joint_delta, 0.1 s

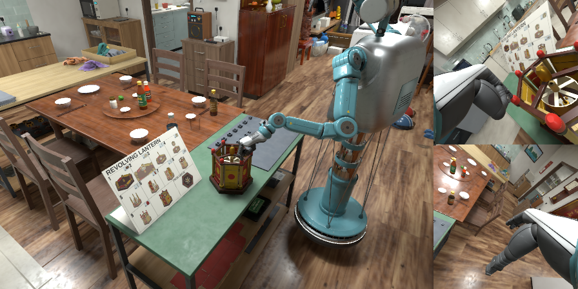R joints 121 21 -60 83 77 -115 57, 459 -111 691, 0 0 -100, 100 0 0, 96, tips 15 -12 123, 21 106 124, 4 106 125. L joints -31 27 60 102 11 -58 42, 144 746 206, 6 27 -96, -20 -94 -28, 0, tips 21 -44 80, 18 -47 124, 6 -43 74. Torso joints 403. Base. Camera -550 1433 927, 65 -51 -55, -62 -79 0

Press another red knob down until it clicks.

R502494498494499500500500 L506494490477495518499500t500500500i500499501m500500500 B500500500
